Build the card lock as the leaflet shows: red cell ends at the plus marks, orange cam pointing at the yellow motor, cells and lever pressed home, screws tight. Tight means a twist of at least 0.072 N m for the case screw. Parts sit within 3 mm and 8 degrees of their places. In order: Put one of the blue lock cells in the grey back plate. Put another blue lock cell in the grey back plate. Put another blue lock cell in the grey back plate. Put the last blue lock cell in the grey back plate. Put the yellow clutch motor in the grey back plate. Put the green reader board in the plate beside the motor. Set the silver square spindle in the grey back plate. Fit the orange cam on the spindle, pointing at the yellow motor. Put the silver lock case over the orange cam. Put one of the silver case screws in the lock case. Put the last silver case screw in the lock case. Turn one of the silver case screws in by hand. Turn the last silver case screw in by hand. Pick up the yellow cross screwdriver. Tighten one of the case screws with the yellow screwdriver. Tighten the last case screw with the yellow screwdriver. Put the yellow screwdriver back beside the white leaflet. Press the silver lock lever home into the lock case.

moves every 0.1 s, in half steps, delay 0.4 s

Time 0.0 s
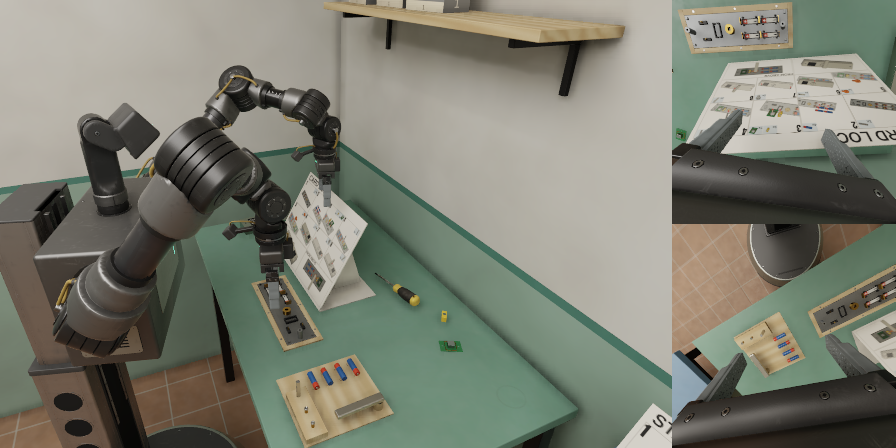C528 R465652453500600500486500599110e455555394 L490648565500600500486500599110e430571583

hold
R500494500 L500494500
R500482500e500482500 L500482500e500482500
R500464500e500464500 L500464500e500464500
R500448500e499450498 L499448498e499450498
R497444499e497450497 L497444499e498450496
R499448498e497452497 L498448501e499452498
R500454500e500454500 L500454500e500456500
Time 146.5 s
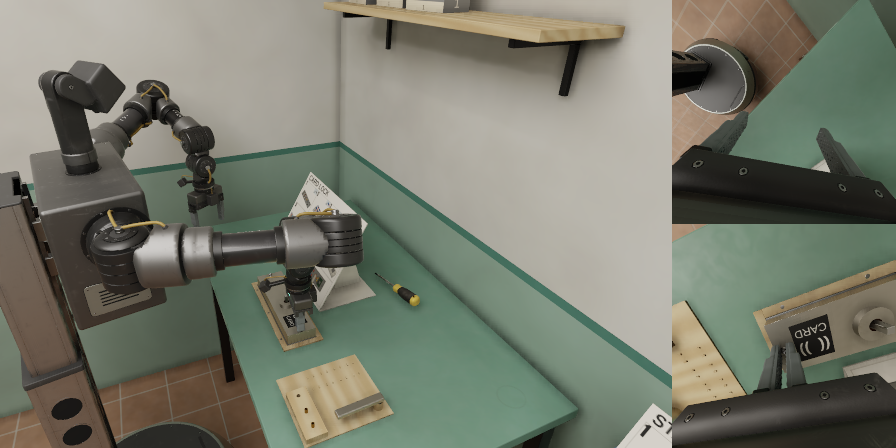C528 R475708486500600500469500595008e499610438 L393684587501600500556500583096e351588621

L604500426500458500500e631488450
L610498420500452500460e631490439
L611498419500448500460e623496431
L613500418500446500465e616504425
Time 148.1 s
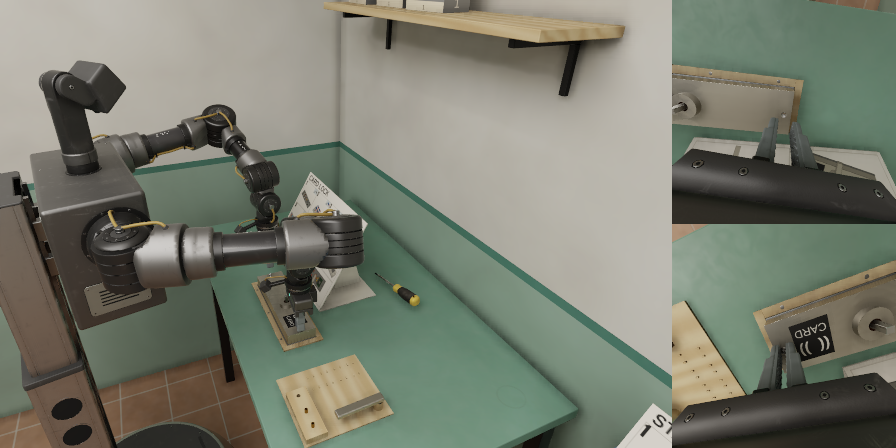C528 R475708486500600501469499595008e500610438 L447698548499600500469500595018e411600586

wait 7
L502506499500498500500
L501514497500496500500
L499526498500494500500
L499532498501492497500
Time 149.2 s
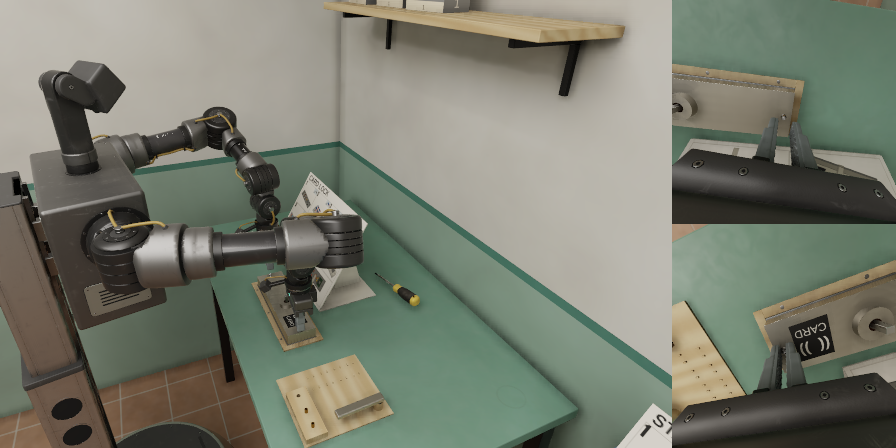C528 R475708486500600501469499595008e500610438 L447700548500600500469500595018e411601587

L500530500
L500522500500498500500
L500512500
L500506500
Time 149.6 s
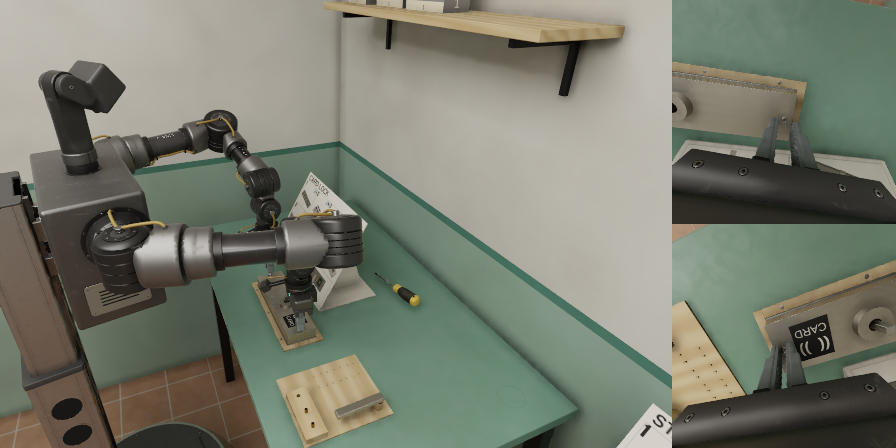C528 R475708486500600501469499595008e500610438 L447703548500600500466500594018e411603586

L500504500
L500502500
hold
hold
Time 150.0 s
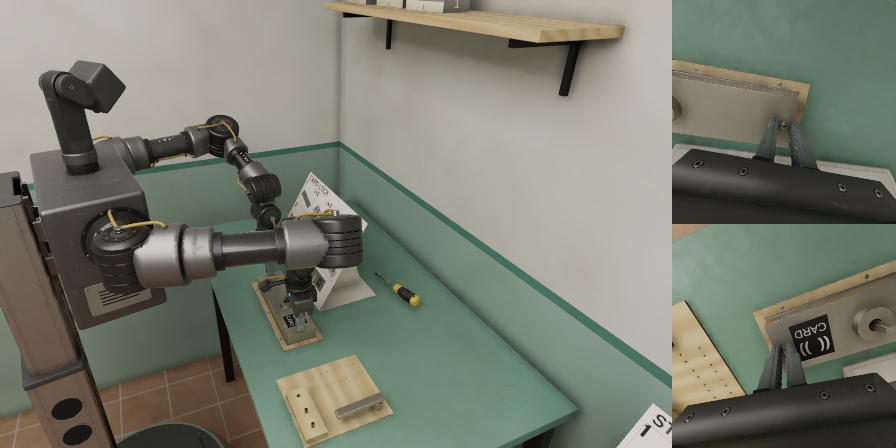C528 R475708486500600501469499595008e500610438 L447707548500600500464500593018e412607586

L500500500500500500482
hold
hold
hold
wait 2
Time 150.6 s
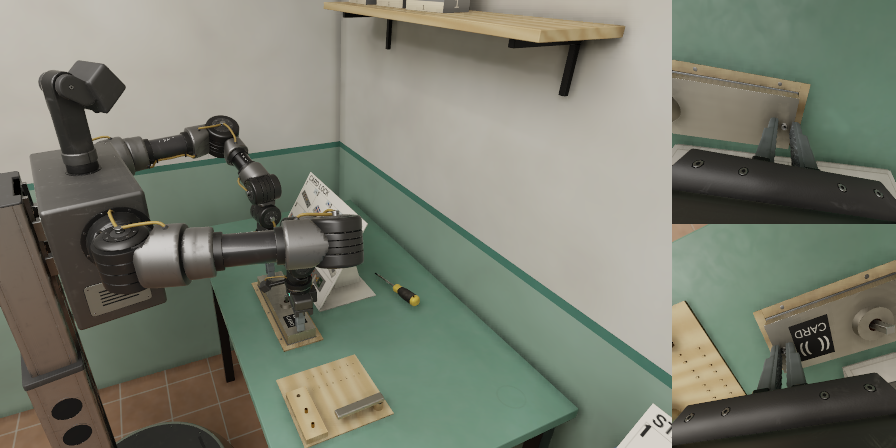C528 R475708486500600501469499595008e500610438 L447708548500600500464500593018e412607586

R500502500500524500500 L499498498500522500500e503486497
R500502500500564500500 L499498498500562500500
R500502500500598500500 L499500498500598500500
R500502500500618500500 L499500498500618500500e508472484
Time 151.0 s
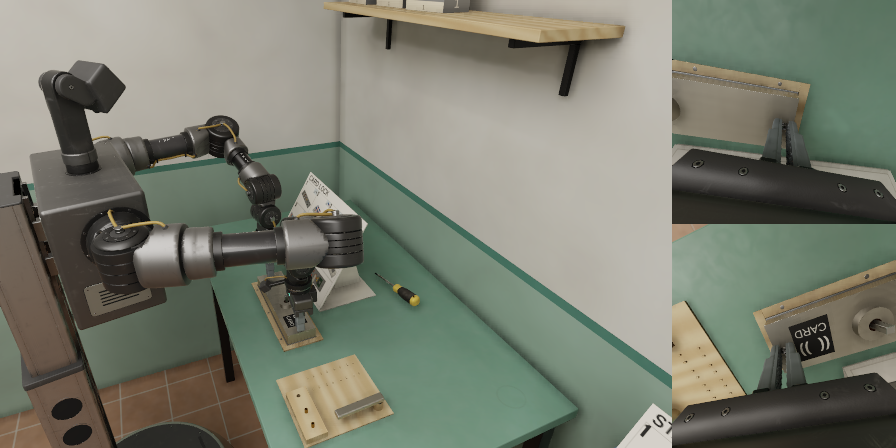C528 R475708486500600501469499595008e500610438 L447708548500600500464500593008e412607586

R500502500500628500500e501508497 L499500498500628500500
R500500500500632500500 L500500500500630500500
R500500500500632500500 L500500500500630500500
R500500500500632500500e500496500 L500500500500630500500e505486491
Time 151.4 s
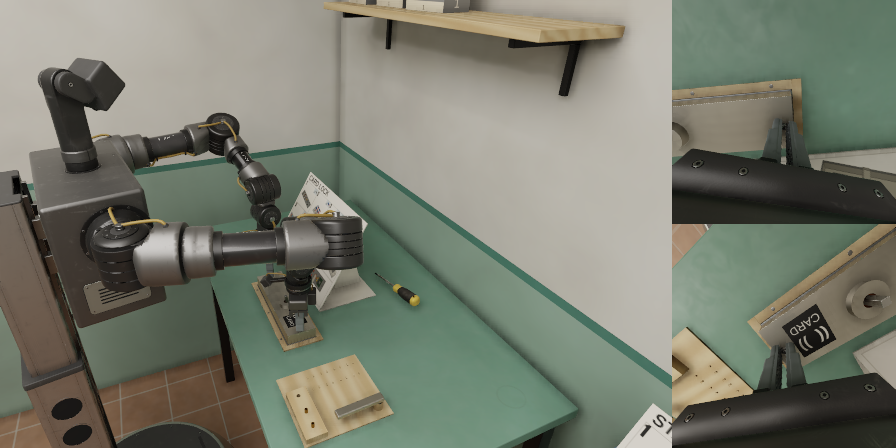C528 R475708486500600500505500600008e500611438 L447708548500600500499500600008e412605585

R500500500500632500500e500488504 L500500500500630500500
R500500500500628500500 L500500500500628500500e502500499
R500500500500628500500 L500500500500628500500
R502500499500630500500e499506498 L500500500500630500500e498504505
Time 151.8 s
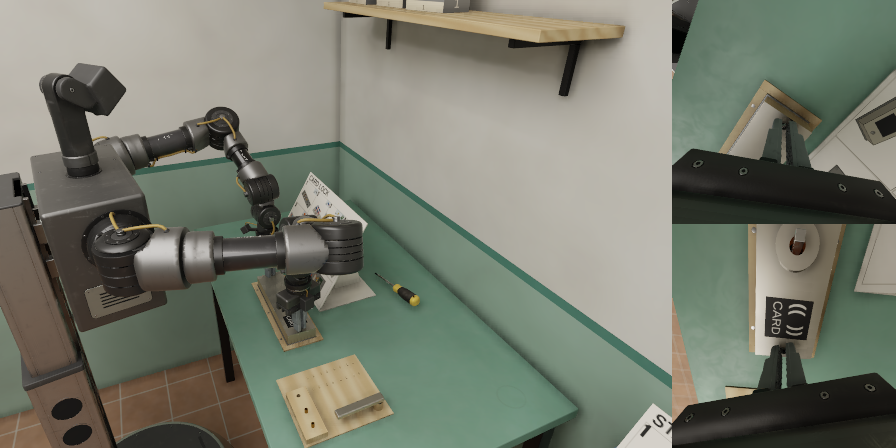C528 R475708486500600500580500560008e500613437 L447708548500600500576500565008e414599582

R502500499500632500500e500492504 L500500500500632500500
R502500499500630500500 L500500500500630500500e499502503
R502500499500630500500 L500500500500628500500e498506505
R502500499500632500500 L500500500500630500500e499504503
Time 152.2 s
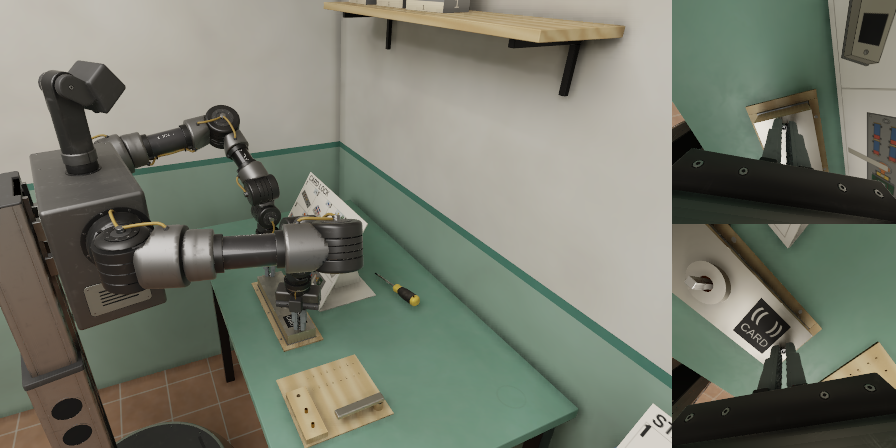C528 R475708486500600500597500477008e500613437 L447708547499600500599500483008e414598581

R502500499500628500500e501500502 L500500500500628500500e500500500
R502500499499630498500e499488507 L502500499500628500500e500498500
R502500499499628498500 L502500499498628501500e500500500
R502500499500630500500 L502500499498630501500e501496497
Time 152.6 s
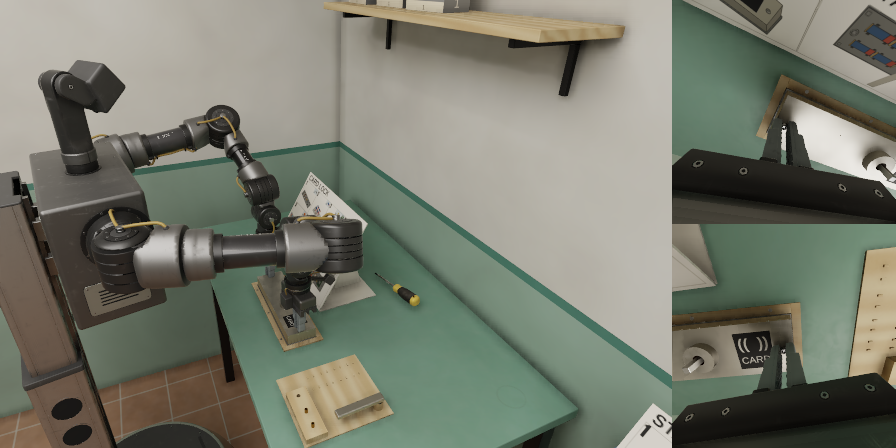C528 R475708486500600500542500409008e500613437 L447708548499600500548500412008e414598581

R502500499500632500500 L502500499500630500500e500500500
R502500499500630500500e502492506 L502500499499628498500e500500500
R502500499500630500500e500486504 L502500499500630500500e498506505
R501500497500630500500 L502500499500630500500
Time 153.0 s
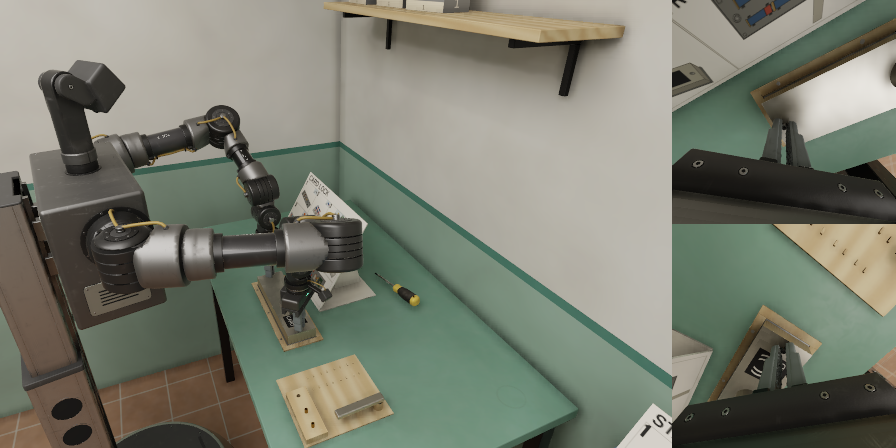C528 R475708486500600500457500410008e500612438 L447708548499600501464500407008e415598581

R501500497500630500500 L501500497500630500500e499504503
R501500497500630500500 L499500498500630500500
R499500498500616500500 L499498498498616501500
R499500498500590500500e500502500 L499498498498590501500
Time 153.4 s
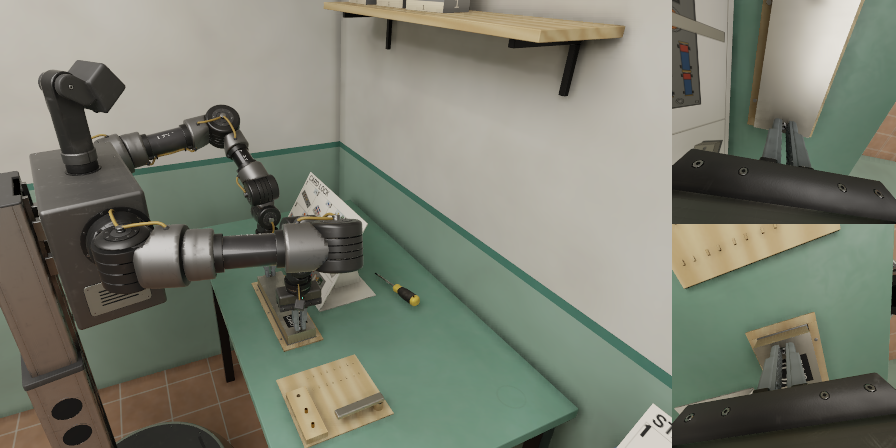C528 R475708486500600500403500477008e500612437 L447708548500600501405500469008e415598581

R499500498500558500500 L499498498500556500500
R499500498499526503500 L499498498500526500500
hold
R499500498500500500500
